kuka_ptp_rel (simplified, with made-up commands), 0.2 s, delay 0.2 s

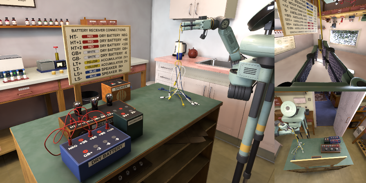R joints 71 98 -26 120 121 -51 15, 551 112 478, 49 87 -8, -87 49 0, 10. Torso joints 606. Base. Camera -72 1071 482, 68 -64 -35, -68 -73 1

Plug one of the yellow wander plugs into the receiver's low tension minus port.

PTP_REL {A1 1.10, A2 5.70, A3 3.62, A4 -3.86, A5 2.43, A6 -0.79, A7 2.48}
GRIP(0.0)
